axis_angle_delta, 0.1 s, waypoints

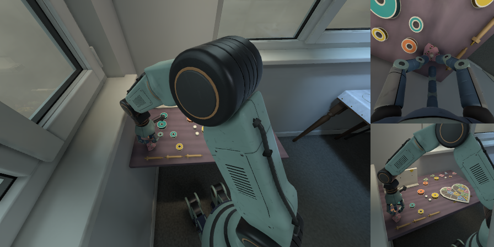R 422 240 68, 0 0 -100, -96 28 0, 18, tips 0 -17 147, 15 8 147, -15 9 147. Base. Camera 53 184 632, 57 -21 -79, -35 -94 0

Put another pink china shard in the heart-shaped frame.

position: 0.0 0.1 -0.4; rotation: 0.34 -0.22 -0.91 0.3; gripper: 2.0; thumb: 0.0 0.0 0.0; index: 0.0 0.1 0.0; middle: 0.0 0.0 0.0
base: 0.0 0.0 0.0
